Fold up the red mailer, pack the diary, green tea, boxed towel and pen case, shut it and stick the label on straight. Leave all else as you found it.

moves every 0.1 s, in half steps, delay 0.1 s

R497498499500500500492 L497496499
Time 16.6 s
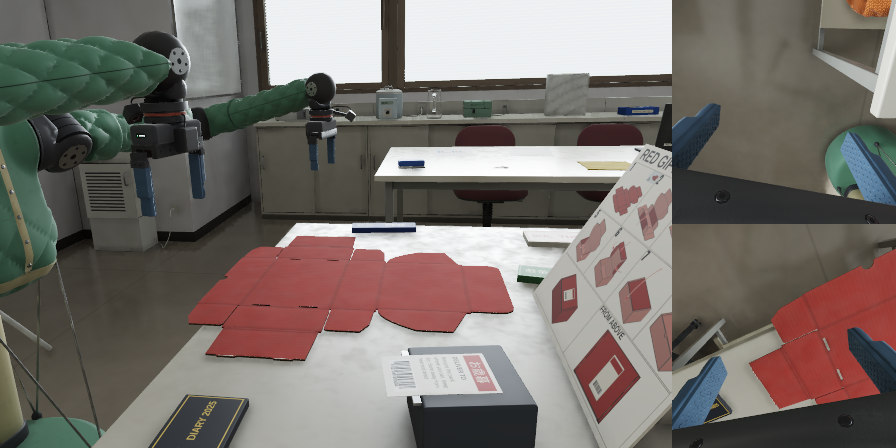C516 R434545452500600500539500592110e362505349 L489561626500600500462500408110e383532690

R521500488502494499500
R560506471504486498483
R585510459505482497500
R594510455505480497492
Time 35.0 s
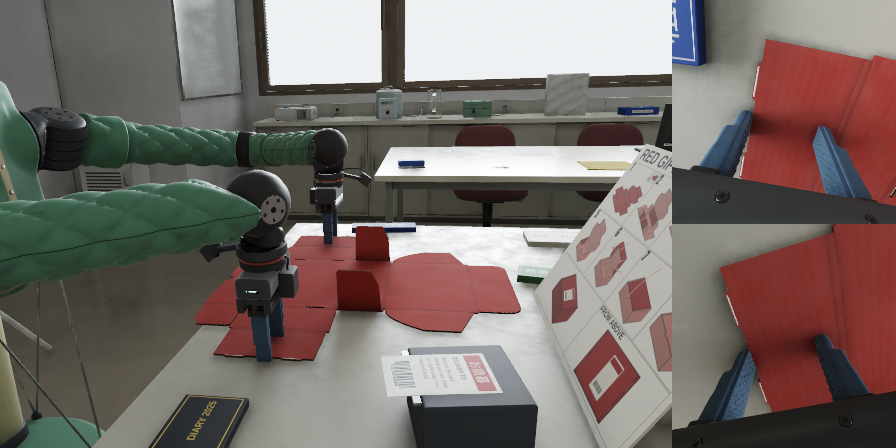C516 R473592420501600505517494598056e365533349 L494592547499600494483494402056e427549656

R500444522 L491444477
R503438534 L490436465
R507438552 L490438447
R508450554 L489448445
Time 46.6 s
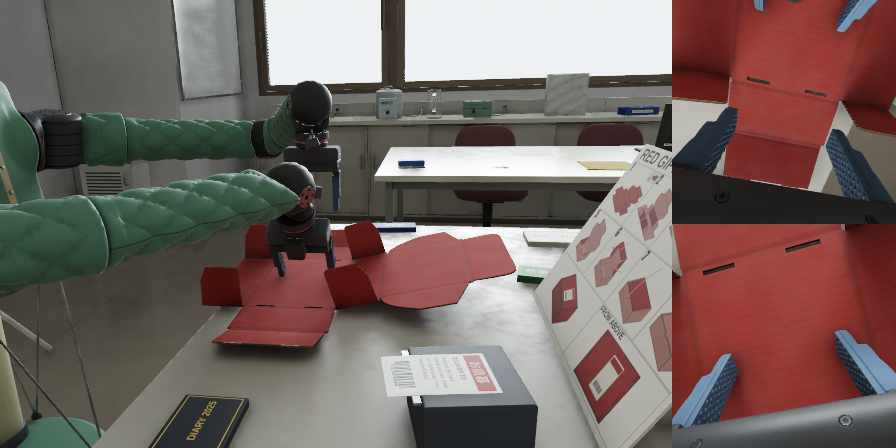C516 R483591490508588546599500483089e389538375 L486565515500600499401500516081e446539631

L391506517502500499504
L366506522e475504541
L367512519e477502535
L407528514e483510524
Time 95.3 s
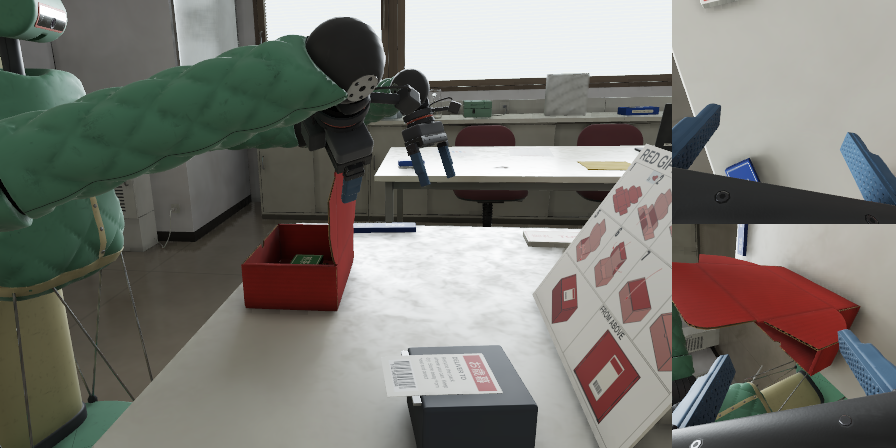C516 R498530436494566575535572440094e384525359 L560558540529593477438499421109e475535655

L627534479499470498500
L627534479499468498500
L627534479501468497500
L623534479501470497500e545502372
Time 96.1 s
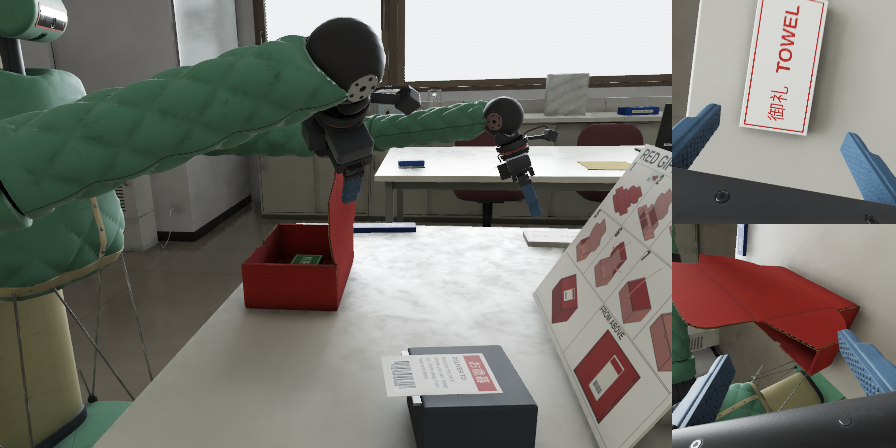C516 R498530436494566575535572440094e384524358 L612574534535593490476499403109e491537615

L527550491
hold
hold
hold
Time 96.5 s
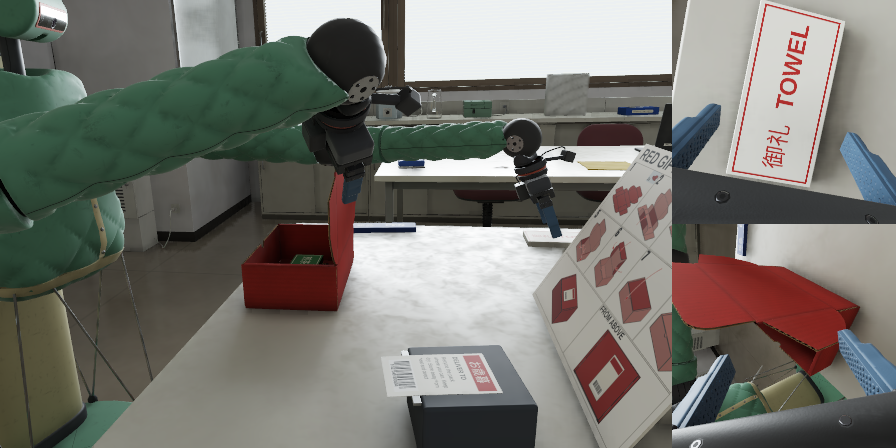C516 R498530436494566575535572440094e384524358 L620584533536593492479500402109e493541606

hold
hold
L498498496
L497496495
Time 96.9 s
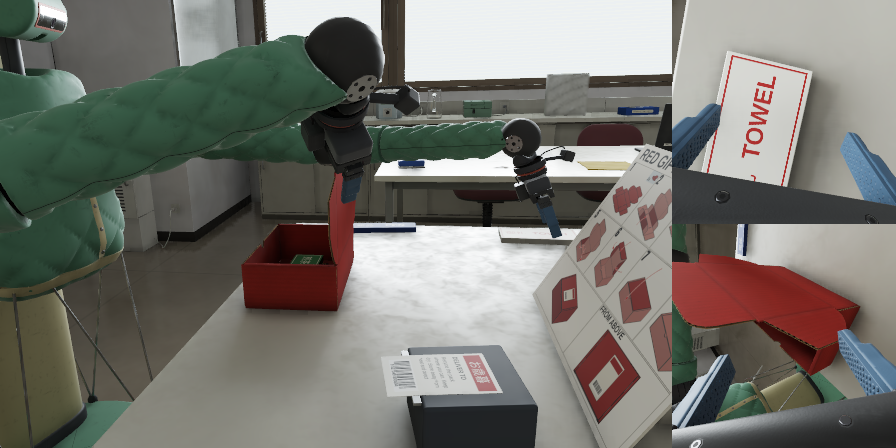C516 R498530436494566575535572440094e384524358 L620584532537593492479500402109e493541606

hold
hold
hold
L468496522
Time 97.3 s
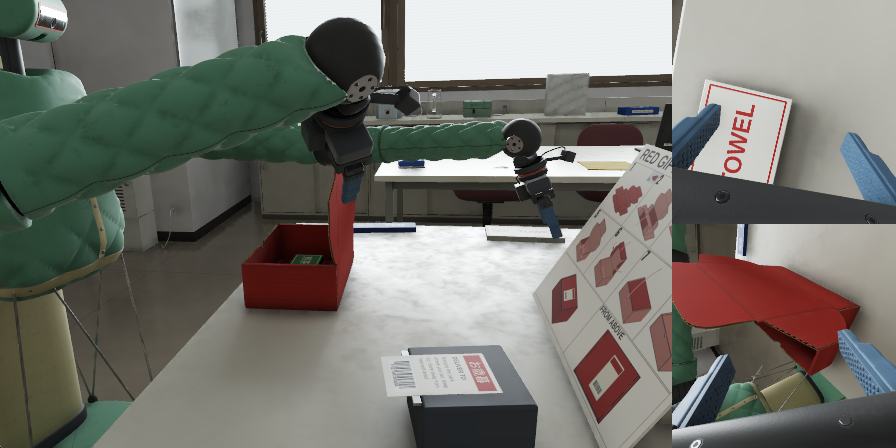C516 R498530436494566575535572440094e384524358 L620584531537593492479500402109e493541605

L440496542e486512569
L428496554498502501500e478510588
L429496550
L438500543
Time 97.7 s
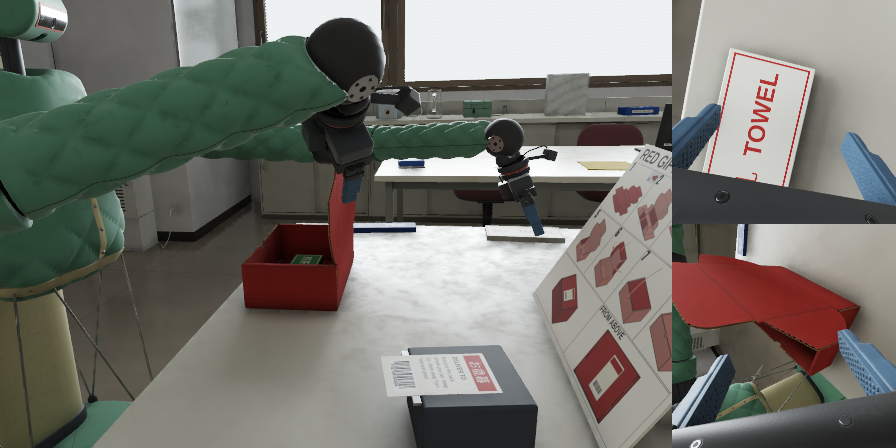C516 R498530436494566575535572440094e384524358 L612584537537593493479500402109e489542621

L452504534
L474514519500502500500
L495522507
L505526497
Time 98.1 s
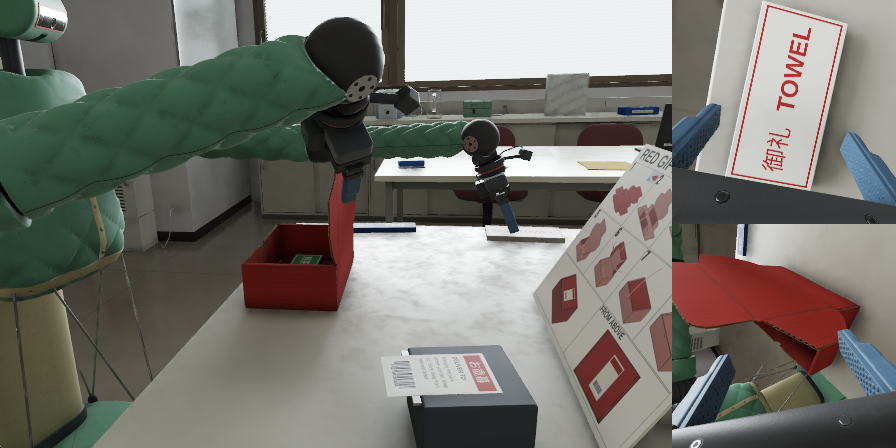C516 R498530436494566575535572440094e384525358 L601586545537593491478500402109e485544634

L509522496500500500462
L505514497
L499502498500500500500
hold
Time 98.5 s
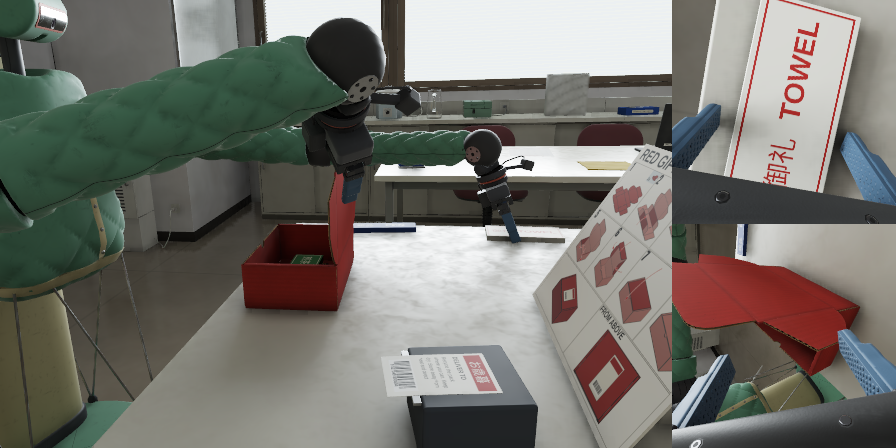C516 R498530436494566575535572440094e384525359 L603591545537593491478500402109e485546632

hold
hold
hold
hold
L487452502
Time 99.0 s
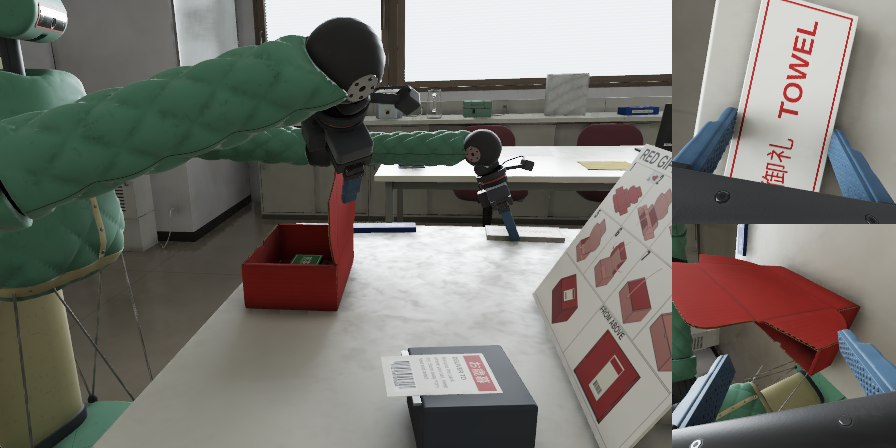C516 R498530436494566575535572440094e384525359 L603591545537593491478500402080e485546632

L473406504500502500500e504468503
L444382507500512500500e492458530
L417392511500524500500
L400400514500528500500
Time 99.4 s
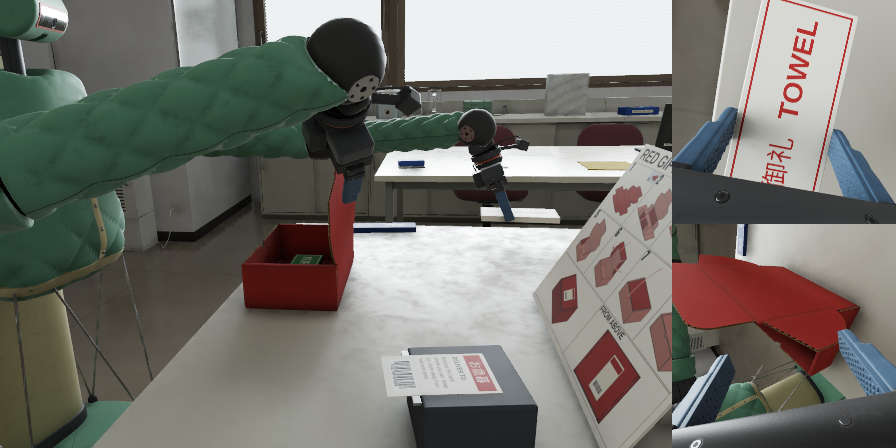C516 R498530436494566575535572440094e384524358 L597577546536593490475500403080e484540637

L394406515501528502500
L392406514501528502500
L390404515499528503500e471476551
L389404513499528503500e473472546
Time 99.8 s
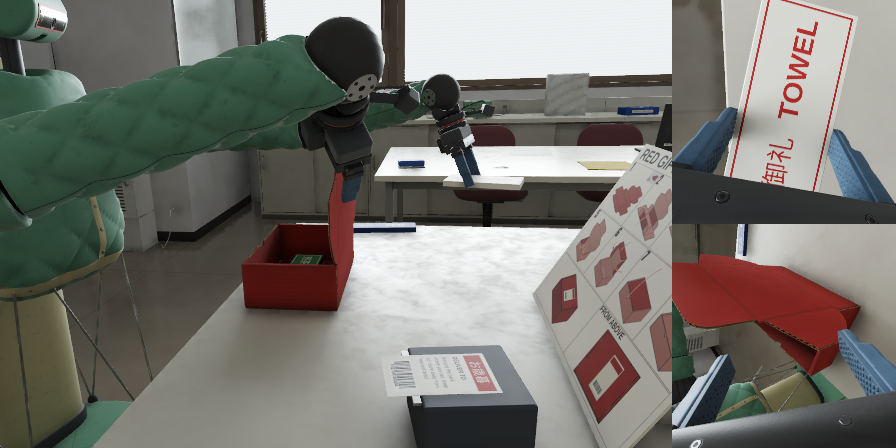C516 R498530436494566575535572440094e384525359 L576557549534592483456500410080e477535653

L385406515500530500500e472474544
L381412511500530500500e474478539
L376418509501530502500
L370432502499530503500
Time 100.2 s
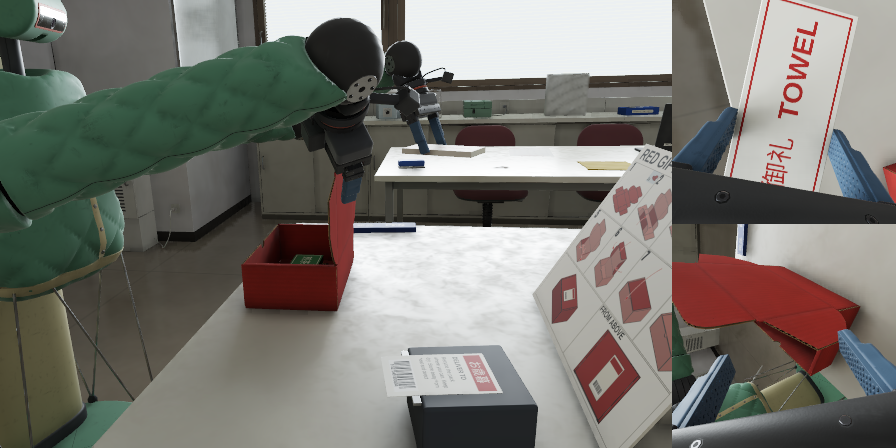C516 R498530436494566575535572440094e384525359 L553539553530592477438500421080e469529665

L363446497499530503500
L359460492501530502500
L354468488500530500500e475490527
L354480483500528500500e477492526
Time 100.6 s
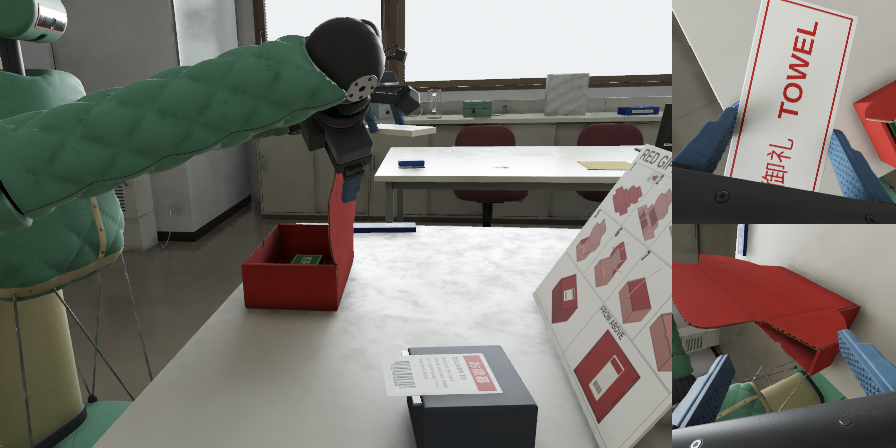C516 R498530436494566575535572440094e384525359 L525527553525593471423500436080e462526673

L355488481499528503500e483498519
L354498473499530503500e491500509
L359506461501532502500e505502496
L378522441501534502500e524504475
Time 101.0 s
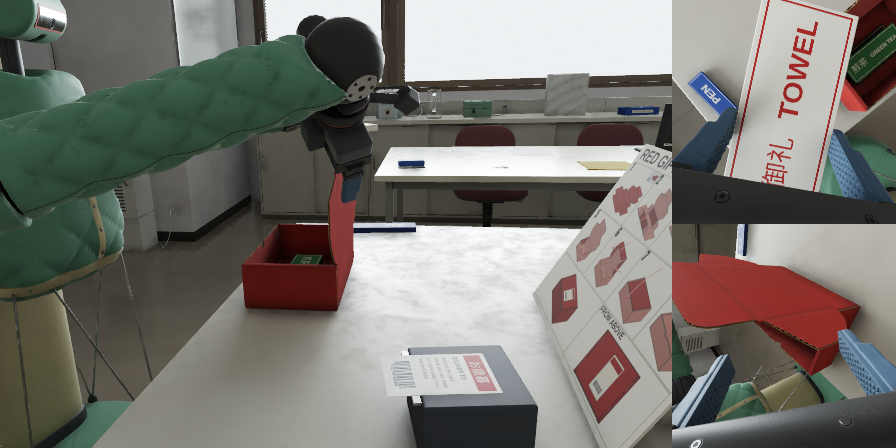C516 R498530436494566575535572440094e384525359 L496525549518592467412500453080e457524679

L402538421501536502500
L436558400499538503500
L468570387498536501500
L495578383498532501500
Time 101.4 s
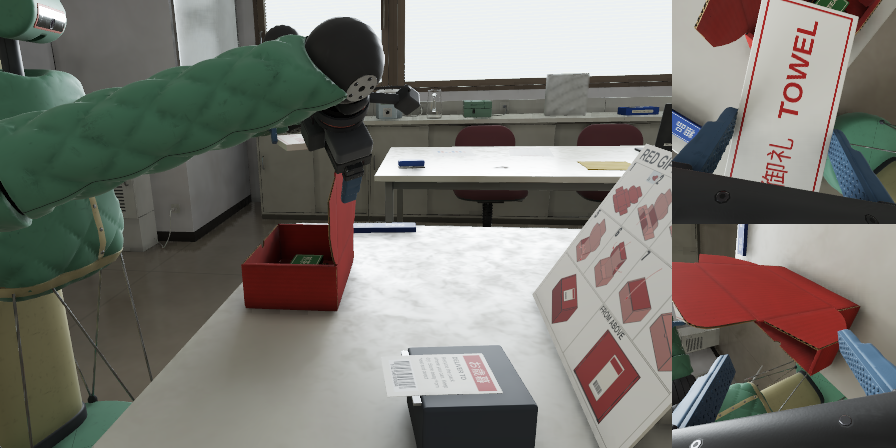C516 R498530436494566575535572440094e384525359 L476533534509593464403500476080e464526671

L511578384500528500500
L516580381500528500500e563546392
L517578383499528498500
L517578383499528498500
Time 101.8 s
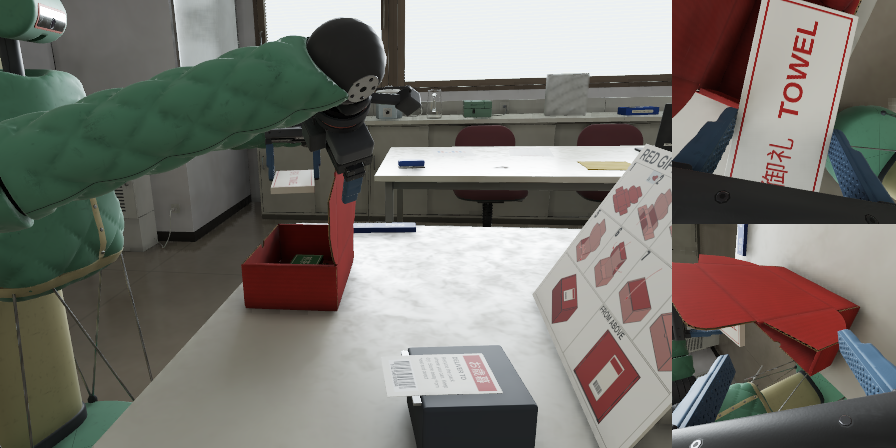C516 R498530436494566575535572440094e384525359 L477548513501593463400499495080e478535651

L517574392499526498500
L511546430497516499500
hold
L500496500
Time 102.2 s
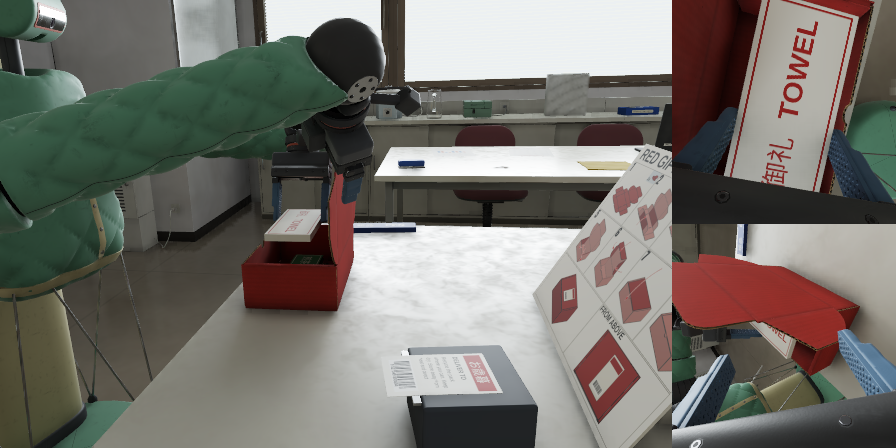C516 R498530436494566575535572440094e384525359 L481565489494593463401499515080e486543632

hold
hold
hold
L500498500
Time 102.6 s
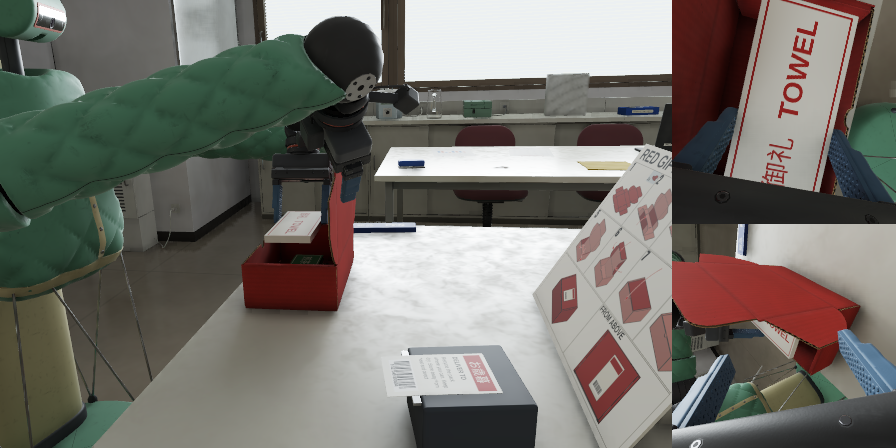C516 R498529436494566575535572440094e384525359 L481565489494592462401500515080e486543632

hold
L499496503
hold
hold
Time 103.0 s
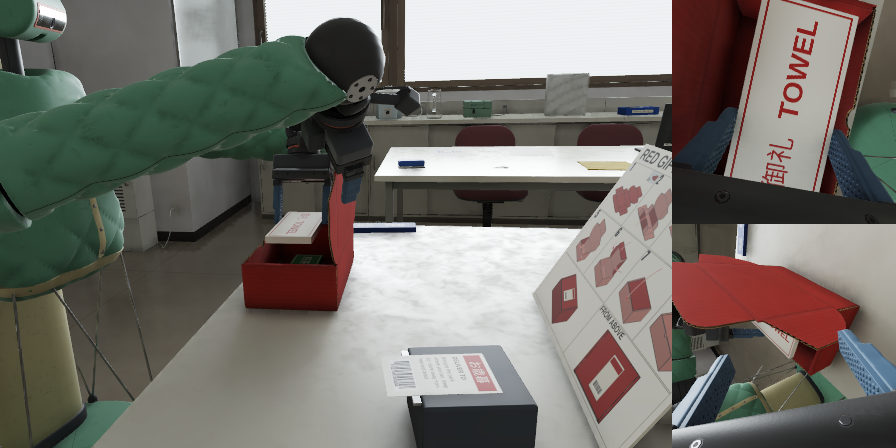C516 R498530436494566575535572440094e384525359 L481565489494592462401500515080e486543632

hold
L497544499
L497588499e492544502
L498598501e490548503
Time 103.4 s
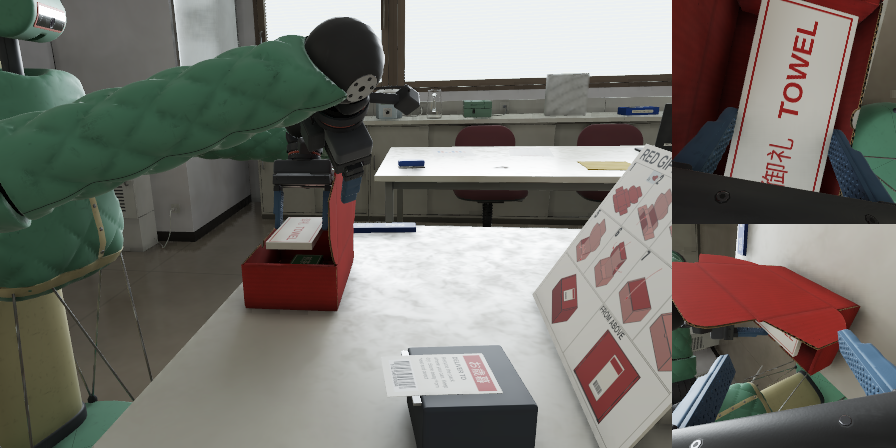C516 R498530436494566575535572440094e384525359 L481571489494593463401500515080e485545632

L501570502e493534499
L498540501
hold
L496498502502500499500
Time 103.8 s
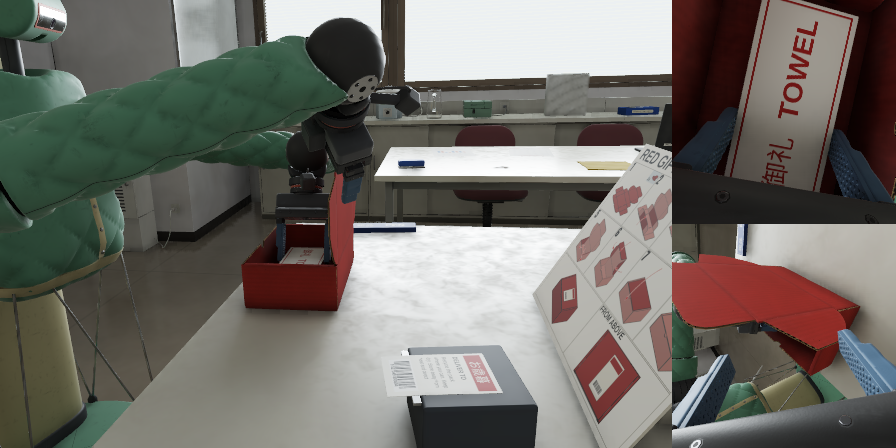C516 R498530436494566575535572440094e384525359 L481584489494592462401500515080e484552634

hold
L498496501500500500500
hold
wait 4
L498496501500500500516
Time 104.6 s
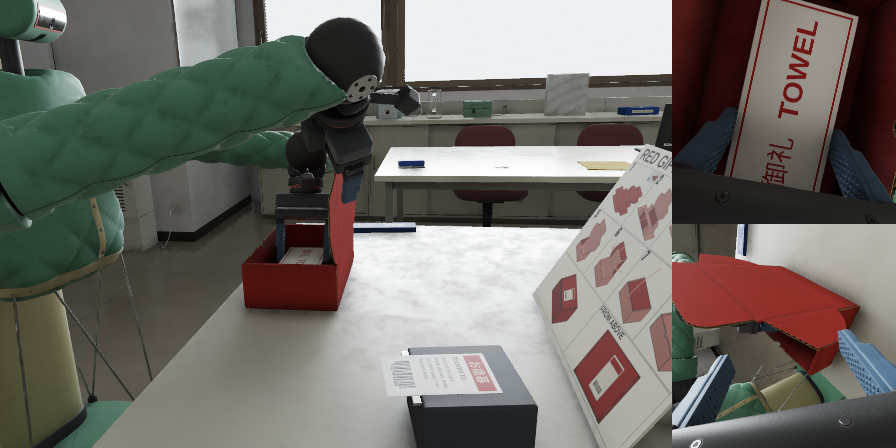C516 R498530436494566575535572440094e384525359 L481584489494593463401500515080e484551634

hold
hold
hold
L496468502
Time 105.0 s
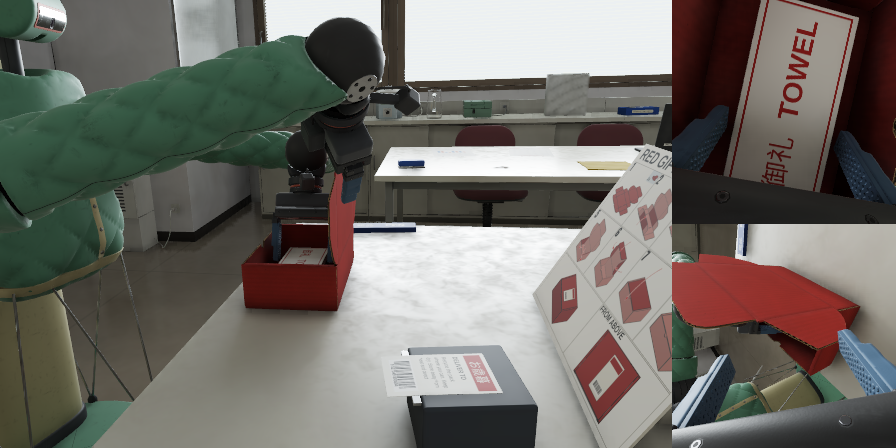C516 R498530436494566575535572440094e384525359 L481584489494593463401500515096e484551634

L496418502
L495396513501504497496
L491410533503514496500
L486442569505526496487
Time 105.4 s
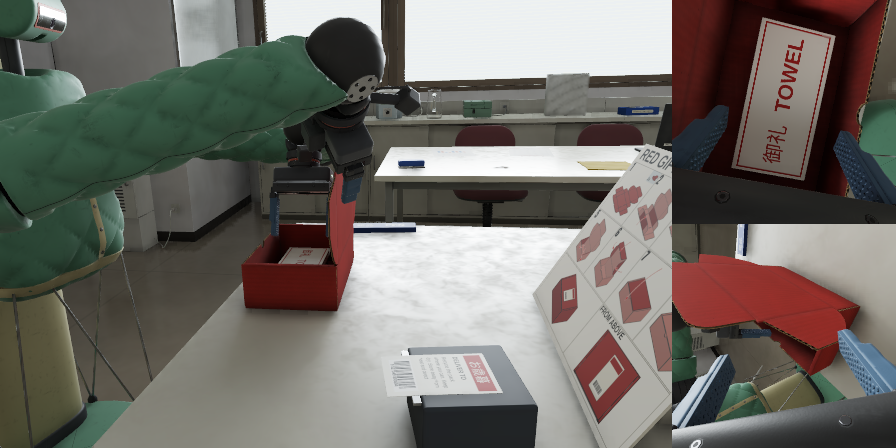C516 R498530436494566575535572440094e384525359 L481569491495593463401501517092e485546633

L481464604507540492500e469474579
L479474628508550489491
L482478637510554489500
L500486638512558488492
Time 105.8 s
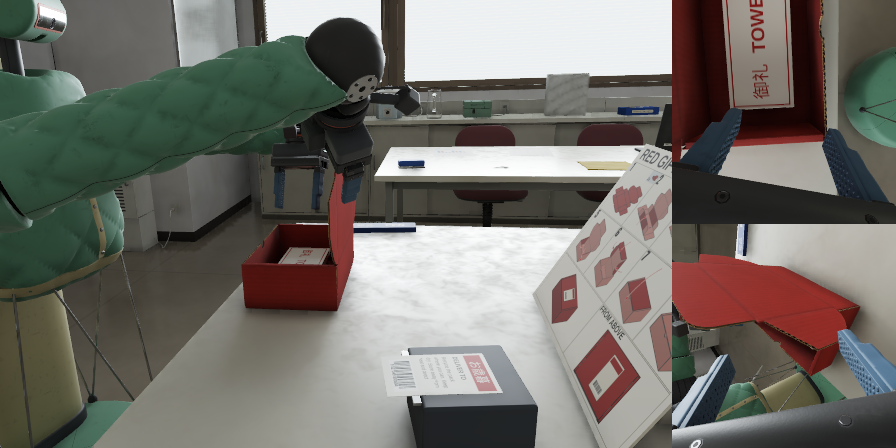C516 R498530436494566575535572440094e384525359 L477562513491595470411505545074e479539649

L524494633511560486500
L552506622513564485500e451492573
L574514604514564487500e466494545
L597522587514562487500e481500525
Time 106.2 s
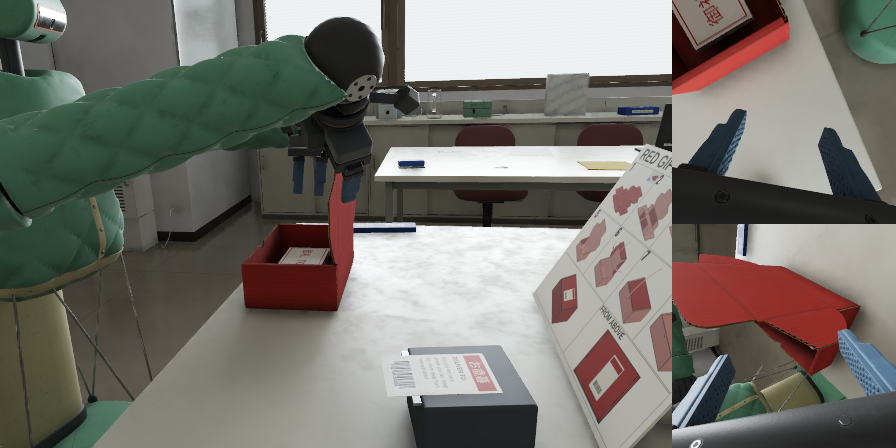C516 R498530436494566575535572440094e384525359 L482561536490598480435509575066e466537668

L611528573512558488500
L618532565511556486500
L622530559511554486500
L615536556511552486500
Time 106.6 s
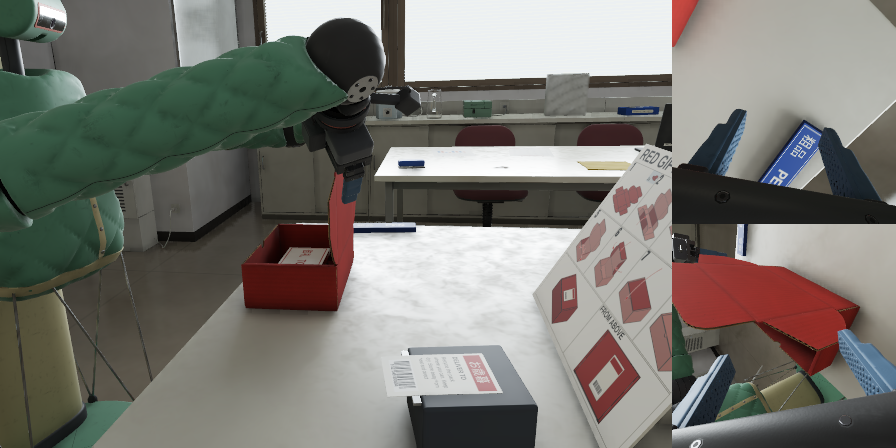C516 R498530436494566575535572440094e384525359 L508568555494600493478505597066e462537673

L597540544509546487500
L572552534508536489500
L543570519e506516490
L520566508
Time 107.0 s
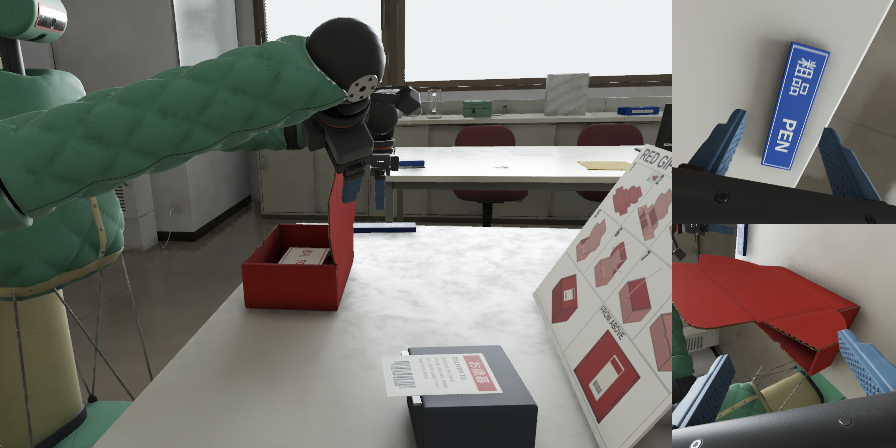C516 R498530436494566575535572440094e384525359 L525575563499600499506501600066e463539672

L506536504
hold
hold
hold
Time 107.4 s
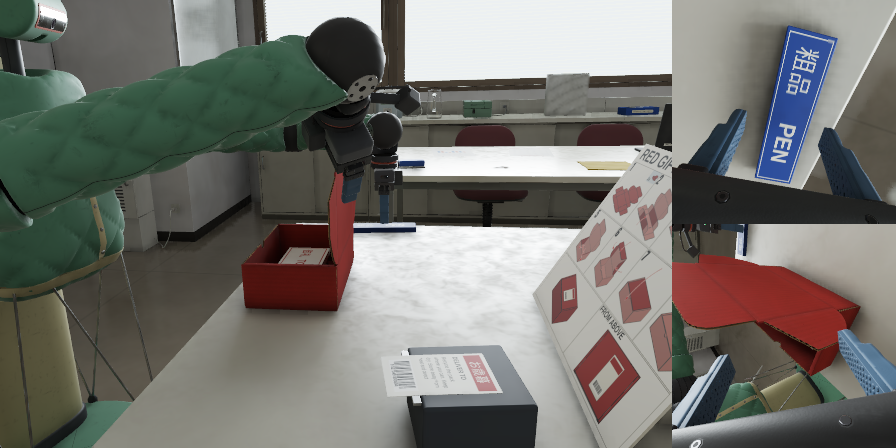C516 R498530436494566575535572440094e384525359 L527584564500600500508500600066e462540672

hold
L499498498
L498498496
hold
hold
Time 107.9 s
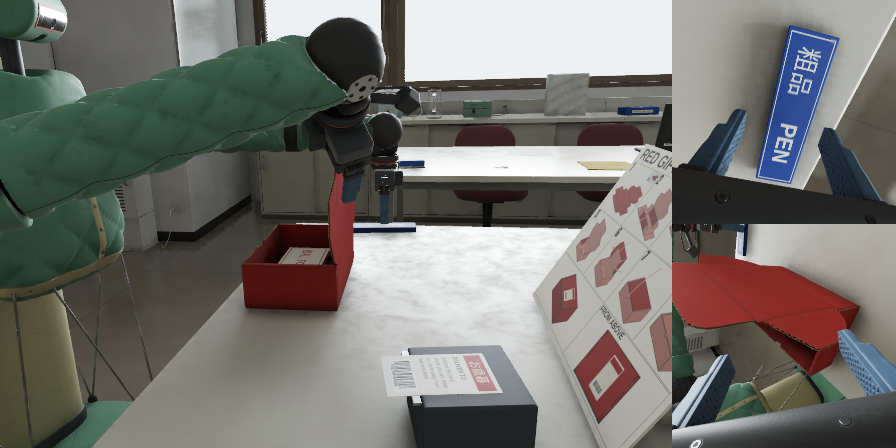C516 R498530436494566575535572440094e384525359 L528585564500600500508500600066e463540672

hold
L495502507
L492510511
L493516508
L496520502
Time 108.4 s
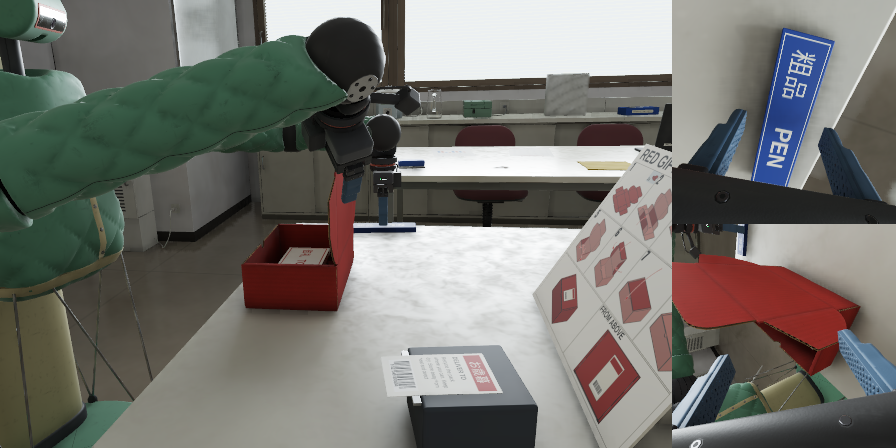C516 R498530436494566575535572440094e384525359 L527586565500600500508500600066e462541673

L498524501
L497524499500500500462
L497514499
hold
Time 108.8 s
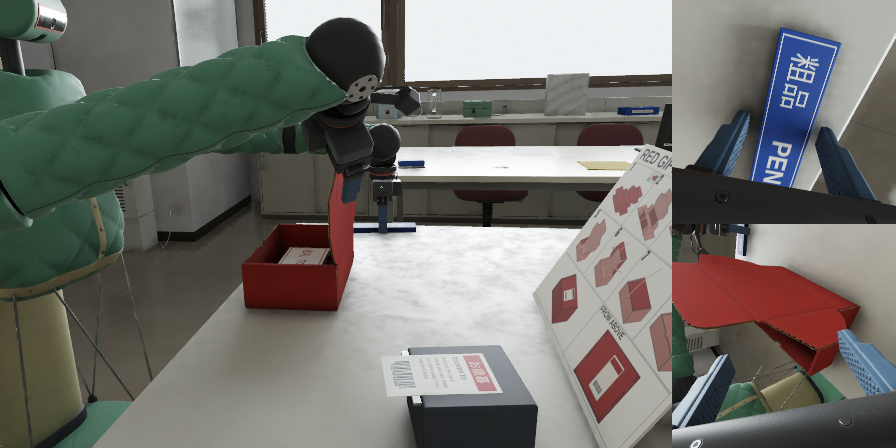C516 R498530436494566575535572440094e384525359 L527592565500600500508500600050e461542674

hold
hold
hold
L488456494
L473420486500498500500
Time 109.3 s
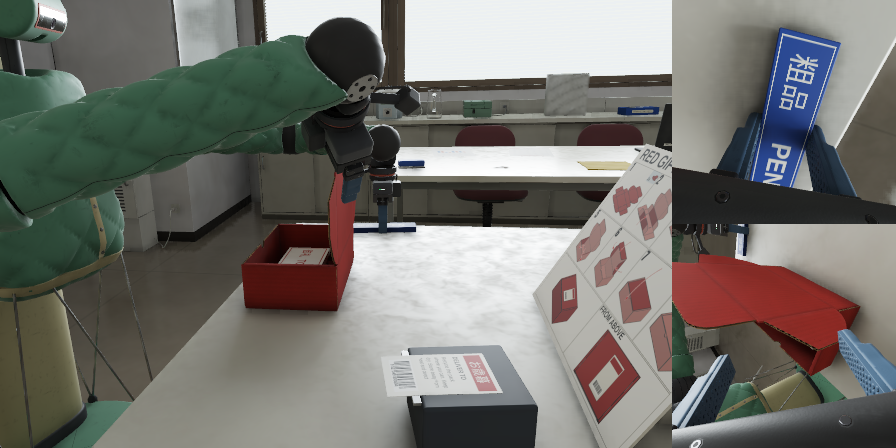C516 R498530436494566575535572440094e384525359 L526592565500600500508500600040e461543674

L448412474499482498500
L422434462500464500500
L401448450500454500500
L389456445501452502500e520490477
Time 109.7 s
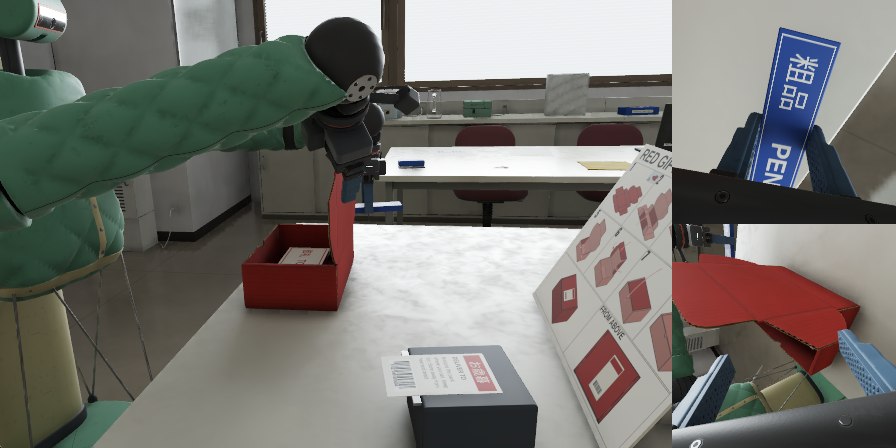C516 R498530436494566575535572440094e384525359 L515576559501600500491500600040e461539673

L383458441499450503500
L383456436499450503500
L391460426501448502500
L403464413501444502500
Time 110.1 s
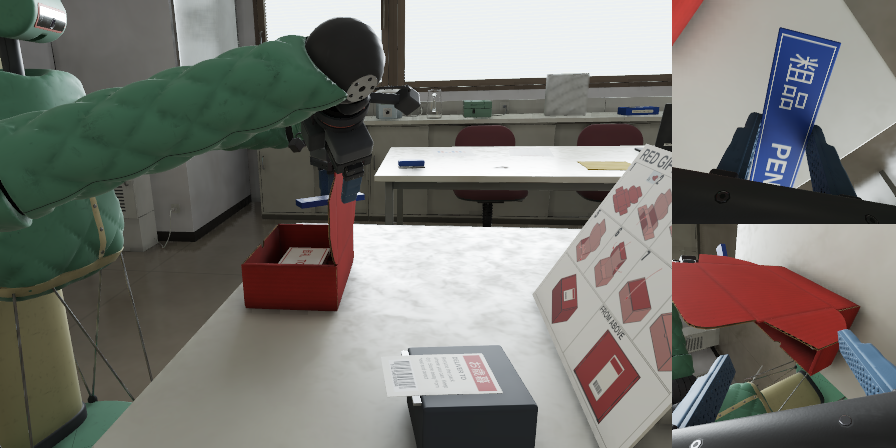C516 R498530436494566575535572440094e384525359 L491568547501600500456501590040e465537670

L418470393499440503500e569500398
L438480381498440501500
L464488369500444500500
L485496363500446500500e568502354
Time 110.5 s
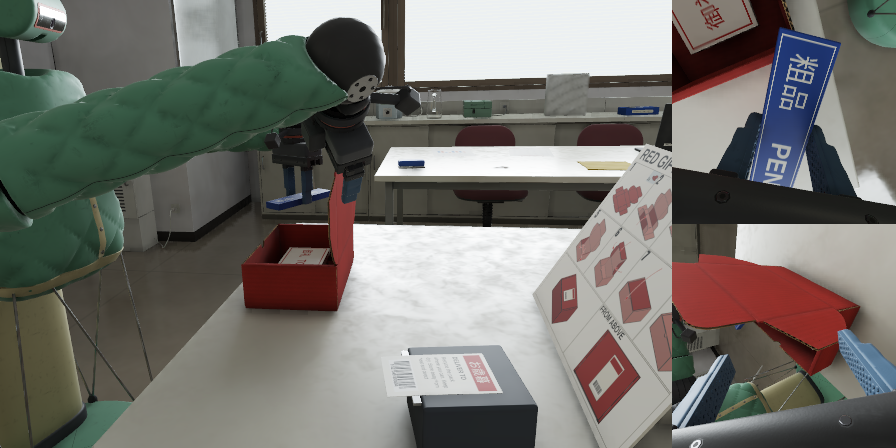C516 R498530436494566575535572440094e384525359 L477563525500600500423501564040e478536651

L504502361500448500500e558476361
L512506363498450501500e546472369
L517506365497450499500e537488369
L517506379499454498500e528502373
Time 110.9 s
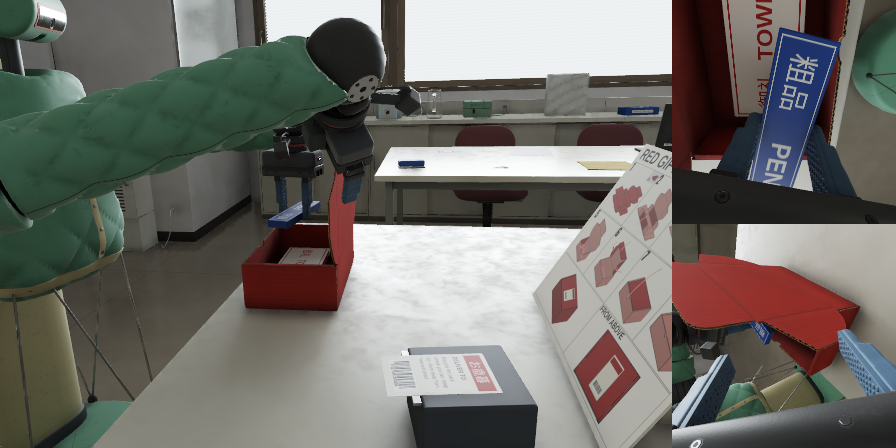C516 R498530436494566575535572440094e384525359 L478564497499600500405499532040e490532623

L510502424499472498500
L503500474497490499500
L501498502
hold
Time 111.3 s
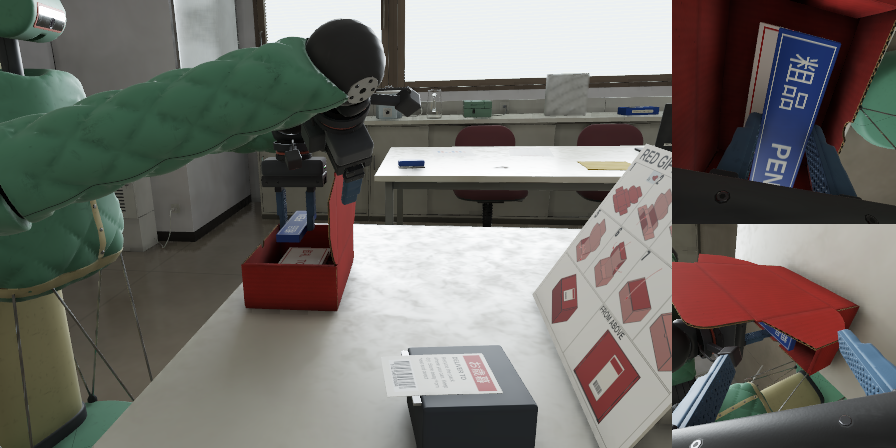C516 R498530436494566575535572440094e384525359 L480565483500600500401500515040e493532606

hold
L500498500
hold
L501498502
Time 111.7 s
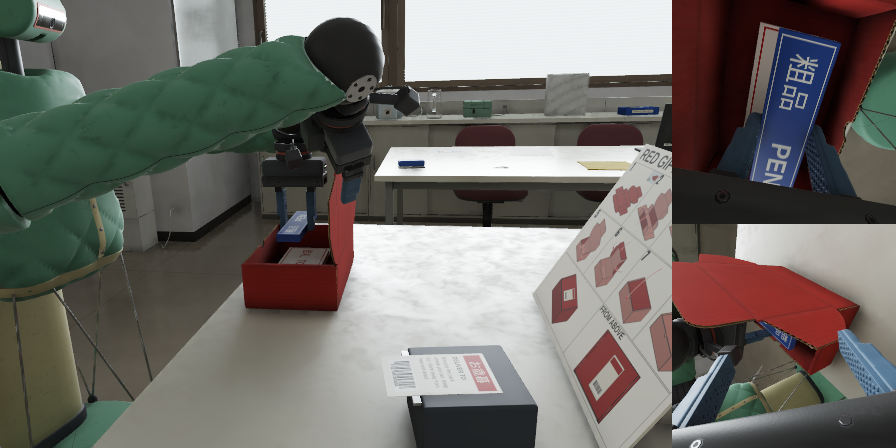C516 R498530436494566575535572440094e384525359 L480565483500600500401500515040e493532606

hold
hold
hold
L499538503
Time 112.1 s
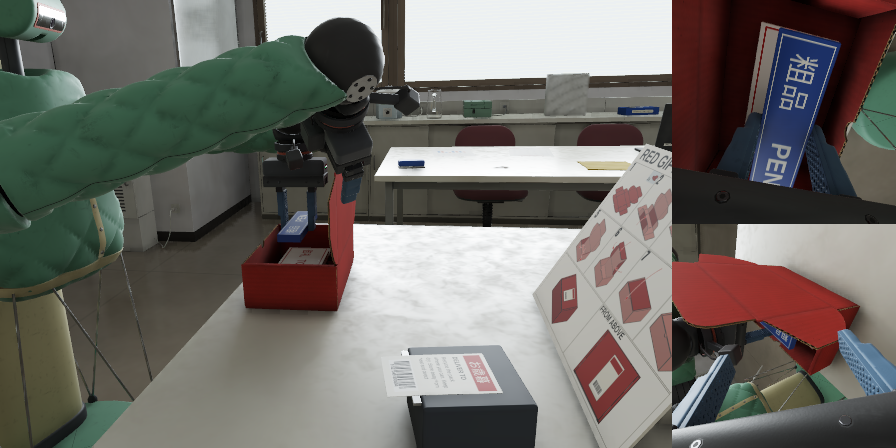C516 R498530436494566575535572440094e384525359 L480566483500600500401500515040e493532606

L499576503
L499582503
L499556503
L499530503
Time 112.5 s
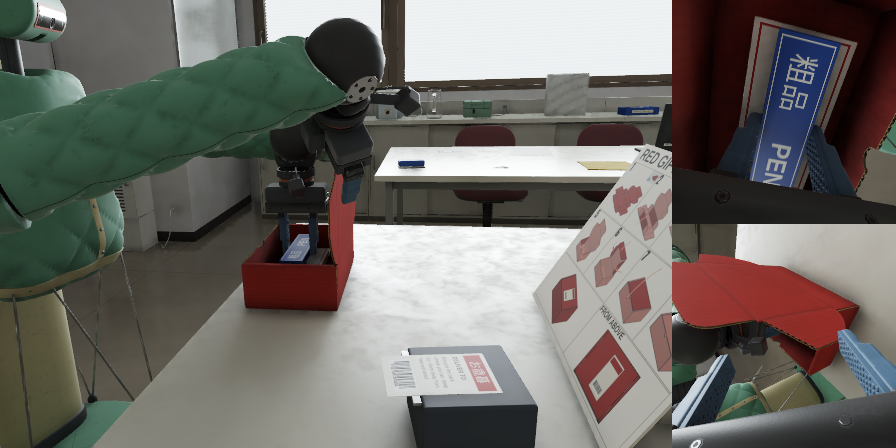C516 R498530436494566575535572440094e384525359 L480578483500600500401500515040e493539607

hold
hold
hold
L498496501
hold
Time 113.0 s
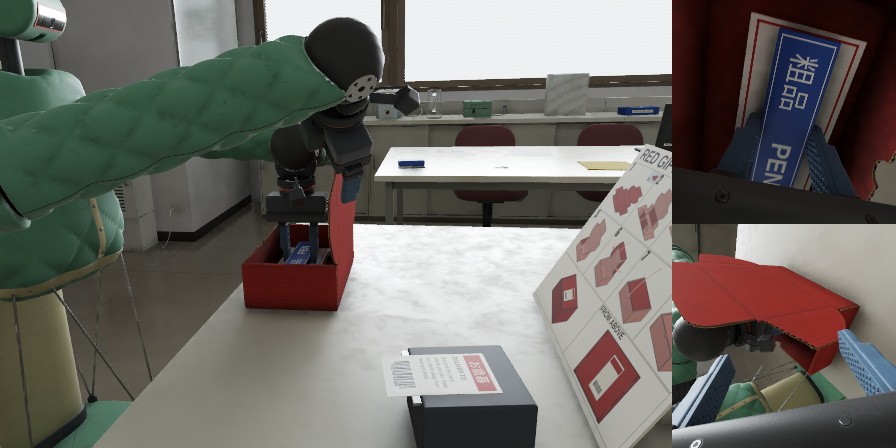C516 R498530436494566575535572440094e384525359 L480582483500600500401500515040e492541608

hold
L496494502
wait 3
L498498501500500500513
hold
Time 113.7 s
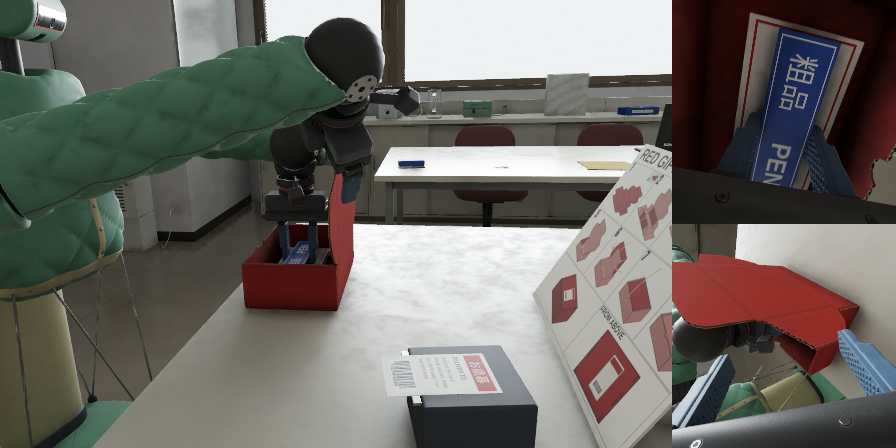C516 R498530436494566575535572440094e384525359 L480581483500600500401500515040e492541608

hold
hold
L499488503
L498444505e504472498
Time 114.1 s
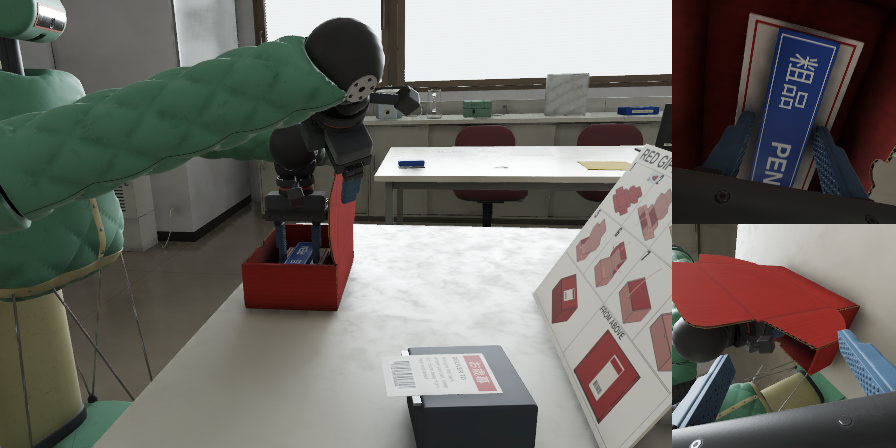C516 R498530436494566575535572440094e384525359 L480581483500600500401500515053e492541608

L495396513498498501507
L488374535495488507500
L480384556490478516508
L476394576484472521500
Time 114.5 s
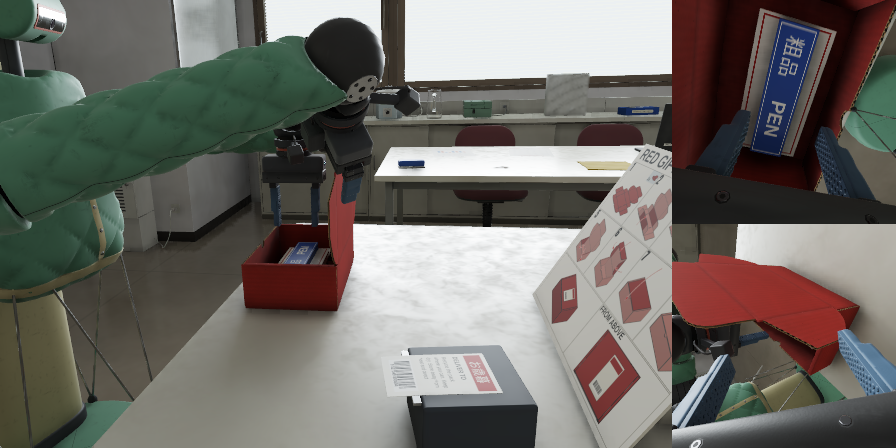C516 R498530436494566575535572440094e384525359 L478562488497600497401497510068e492533610

Re512508507 L474396585483470524508e474484599
L472394589483468524500e468480604
L471394587483468524509e464482601
L474394585482466527500
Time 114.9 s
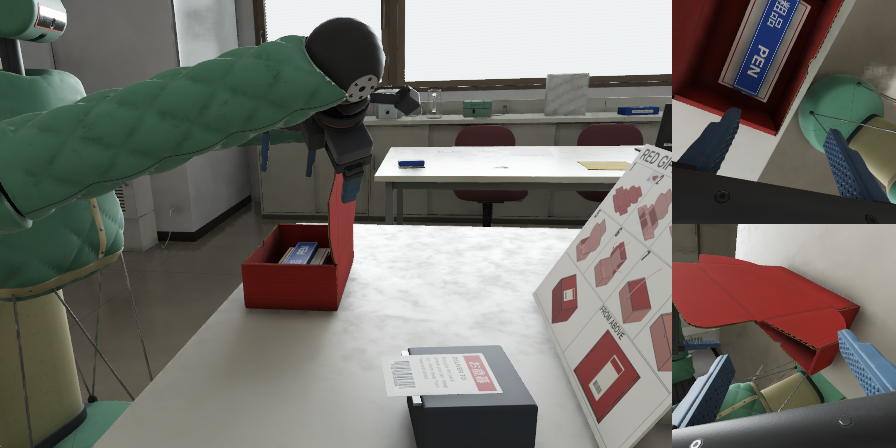C516 R498530436494566575535572440094e384525359 L473540505484597482402482490085e487527630

L482398586480464527509
L504412578479460530500
L528432567477458531500
L560464547477460531500
